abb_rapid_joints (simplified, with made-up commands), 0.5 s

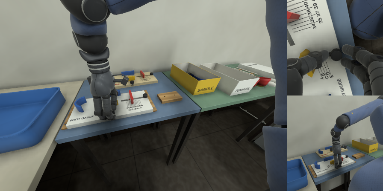R joints 138 15 -98 128 -62 39 41, 442 90 45, 0 0 -100, -98 19 0, 25, tips 0 -24 176, 15 23 178, -15 23 178. Torso joints 303. Base. Camera 141 -12 334, 80 -9 -59, -11 -99 0
MoveAbsJ [138.1,14.6,-97.6,128.1,-62.1,38.7,41.0], v10, fine, tool0;
g_MoveTo 25.2;
Set_thumb [0.0,-24.3,176.1];
Set_index [15.2,23.5,178.4];
Set_middle [-15.2,23.4,178.0];
Set_torso [302.6];
Set_base [0.0,0.0,0.0];

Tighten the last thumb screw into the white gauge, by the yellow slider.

MoveAbsJ [141.0,14.0,-100.6,128.2,-57.9,39.4,-13.4], v30, fine, tool0;
g_MoveTo 25.4;
Set_thumb [0.0,-24.0,176.0];
Set_index [15.2,23.6,178.3];
Set_middle [-15.2,22.6,177.8];
